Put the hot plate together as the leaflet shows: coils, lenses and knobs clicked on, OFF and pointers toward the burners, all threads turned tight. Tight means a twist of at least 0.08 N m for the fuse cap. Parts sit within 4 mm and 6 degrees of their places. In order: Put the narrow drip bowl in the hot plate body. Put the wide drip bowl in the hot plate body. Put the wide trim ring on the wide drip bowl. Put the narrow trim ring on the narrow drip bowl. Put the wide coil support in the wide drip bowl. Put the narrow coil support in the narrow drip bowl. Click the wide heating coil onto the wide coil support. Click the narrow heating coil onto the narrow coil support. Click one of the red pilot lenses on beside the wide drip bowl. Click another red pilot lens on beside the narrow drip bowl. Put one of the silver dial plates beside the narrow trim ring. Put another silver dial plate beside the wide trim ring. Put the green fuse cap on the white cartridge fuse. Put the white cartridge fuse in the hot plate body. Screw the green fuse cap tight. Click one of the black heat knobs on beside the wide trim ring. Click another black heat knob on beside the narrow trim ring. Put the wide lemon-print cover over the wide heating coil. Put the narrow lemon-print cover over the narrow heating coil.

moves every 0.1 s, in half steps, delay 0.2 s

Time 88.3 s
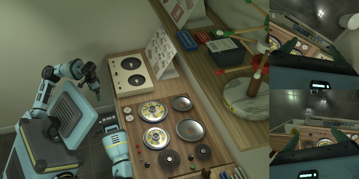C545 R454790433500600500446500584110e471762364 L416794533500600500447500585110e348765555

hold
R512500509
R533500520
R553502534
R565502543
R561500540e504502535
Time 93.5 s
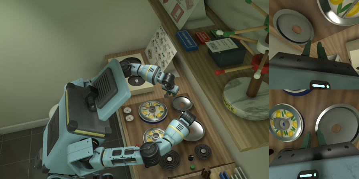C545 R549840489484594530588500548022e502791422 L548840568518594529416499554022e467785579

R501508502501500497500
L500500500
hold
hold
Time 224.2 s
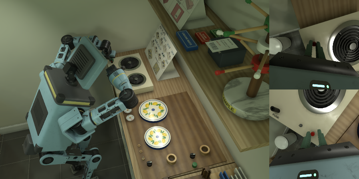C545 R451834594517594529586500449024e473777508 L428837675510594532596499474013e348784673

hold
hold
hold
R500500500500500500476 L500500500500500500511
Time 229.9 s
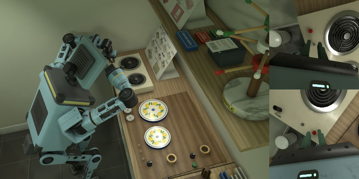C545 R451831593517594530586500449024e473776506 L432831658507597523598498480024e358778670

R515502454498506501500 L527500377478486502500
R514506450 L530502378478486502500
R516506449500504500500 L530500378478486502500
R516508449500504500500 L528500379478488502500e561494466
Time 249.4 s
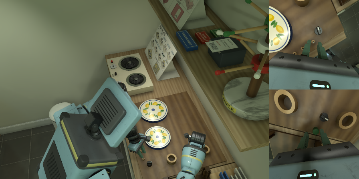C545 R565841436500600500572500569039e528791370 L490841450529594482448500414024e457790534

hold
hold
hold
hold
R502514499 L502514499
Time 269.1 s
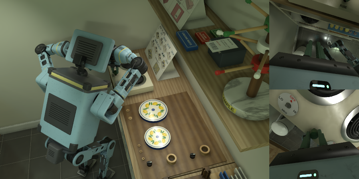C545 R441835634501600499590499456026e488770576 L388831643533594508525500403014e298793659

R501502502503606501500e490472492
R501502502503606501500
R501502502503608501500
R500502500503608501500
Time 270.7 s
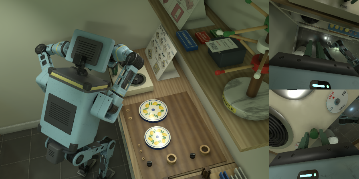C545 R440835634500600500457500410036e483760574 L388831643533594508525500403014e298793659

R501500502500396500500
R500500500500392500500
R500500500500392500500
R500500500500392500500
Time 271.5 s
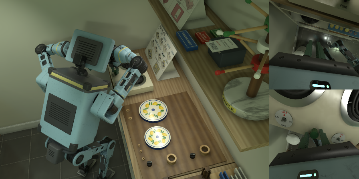C545 R440835634500600500587500451036e489771576 L388831643533594508525500403014e298793659

R500502500500392500500
R500500500500390500500e503516505
R500500500502392499500
R500500500502392499500
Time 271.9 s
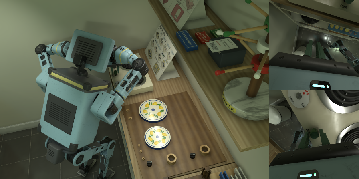C545 R440835634500600500596500529036e491776577 L388831643533594508525500403014e298793659

R500502500499392498500
R501500502499392498500
R500500500500392500500e504516502
R500500500500392500500
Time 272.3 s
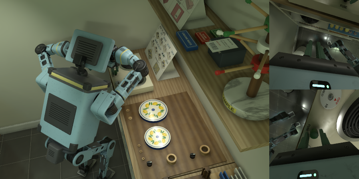C545 R440835634500600500545500589036e492780578 L388831643533594508525500403014e298793659

R500500500500392500500
R500500500500392500500e504512500
R500500500502392499500
R500500500502390499500
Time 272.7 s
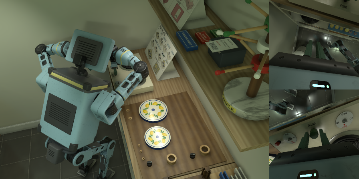C545 R440835634500600500467500595036e492783578 L388831643533594508525500403014e298793659

R500500500500390500500
R500500500500392500500
R500500500499392498500e501510502
R500500500501392497500
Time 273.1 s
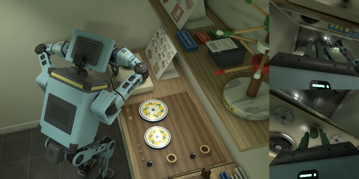C545 R440835634500600500409500542036e493787579 L388831643533594508525500403014e298793659

R500500500502392499500
R500500500500400500500
R500500500500436500500
R500502500500476500500
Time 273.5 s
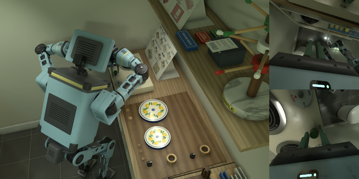C545 R440835634500600500406500465036e493789579 L388831643533594508525500403014e298793659

hold
hold
R500500500500500500464
hold
hold
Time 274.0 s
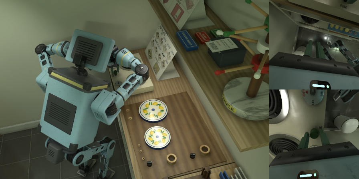C545 R440835634500600500410500455034e493790579 L388831643533594508525500403014e298793659

hold
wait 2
R500500500500508500500e501490497
R500500500500546500500
R500502500500586500500
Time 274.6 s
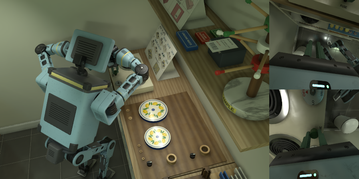C545 R440835634500600500410500456025e493789579 L388831643533594508525500403014e298793659

R500500500498604501500
R500500500498608501500
R500500500500608500500e500484496
R500500500499608503500
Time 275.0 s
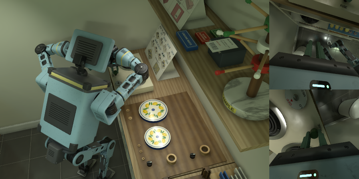C545 R440835634500600500401500516025e493787579 L388831643533594508525500403014e298793659

R500500500499608503500
R500500500501608502500
R500500500501608502500e500484496
R498500501501608502500
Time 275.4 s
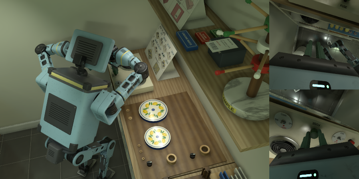C545 R441835634501600500443501582025e492784578 L388831643533594508525500403014e298793659

R498500501501608502500
R498500501501608502500e499480494
R498500501501610502500
R498500501501610502500
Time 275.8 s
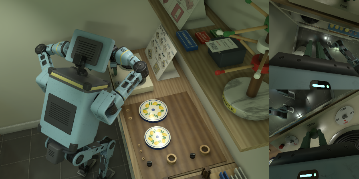C545 R441835634501600499520501598025e492781578 L388831643533594508525500403014e298793659

R498500501503608501500
R498500501503608501500
R498500501501608502500e497480495
R498500501501608502500
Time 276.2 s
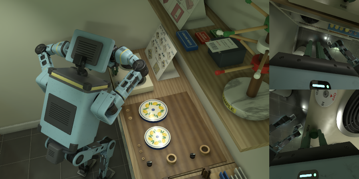C545 R441835634500600499585500553025e491777577 L388831643533594508525500403014e298793659

R498500501502608499500
R498500501500608500500e492478495
R498500501501608502500
R498500501502608499500
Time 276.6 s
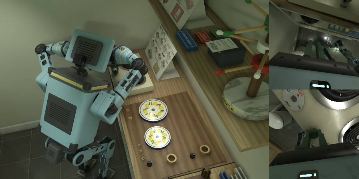C545 R441835634500600499597500476025e490773576 L388831643533594508525500403014e298793659

R498500501500608500500e488474495
R498500501501608502500
R498500501502608499500
R498500501500608500500
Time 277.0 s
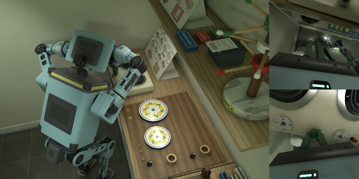C545 R441835634500600500550500414025e487767575 L388831643533594508525500403014e298793659

R498500501501608502500e484470493
R498500501502602499500
R498500501500564500500
R498500501501524502500
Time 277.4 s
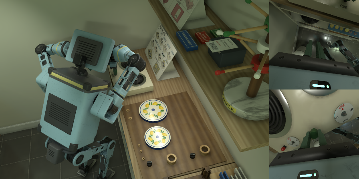C545 R441835634500600500473500404025e484762574 L388831643533594508525500403014e298793659

hold
hold
R498500501502498499511
hold
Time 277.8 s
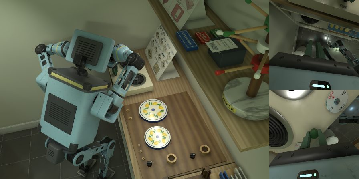C545 R441835634500600500455500411025e483761574 L388831643533594508525500403014e298793659

R500500500
hold
hold
hold
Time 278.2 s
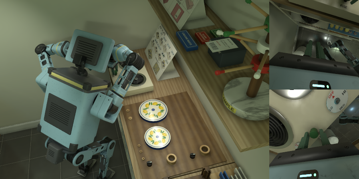C545 R440835634500600500455500411036e483761574 L388831643533594508525500403014e298793659

R500500500500492500500
R500500500500454500500
R500500500500412500500
R500500500500392500500
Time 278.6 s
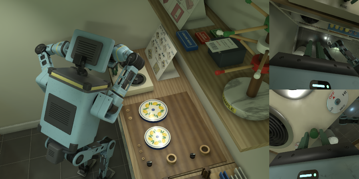C545 R440835634500600500461501408036e484762574 L388831643533594508525500403014e298793659

R500500500500390500500
R500500500499390498500
R501498502499388498500e509520504
R500500500500388500500
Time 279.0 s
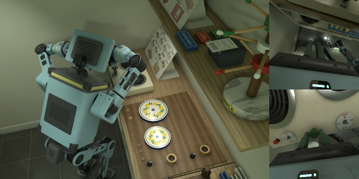C545 R440835634500600500537500407036e488768575 L388831643533594508525500403014e298793659

R500500500500388500500
R500500500502388499500
R500500500500388500500
R500500500500388500500e505518504
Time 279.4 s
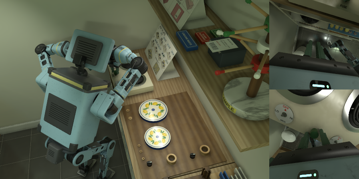C545 R440835634500600500594500465036e490773576 L388831643533594508525500403014e298793659

R500500500500396500500
R500500500500434500500
R500502500500476500500
R500500500
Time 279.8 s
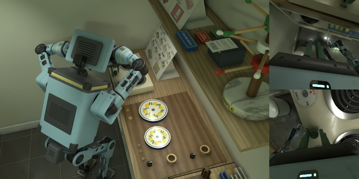C545 R440835634500600500591500540036e491777577 L388831643533594508525500403014e298793659

hold
R500500500500500500464
hold
hold
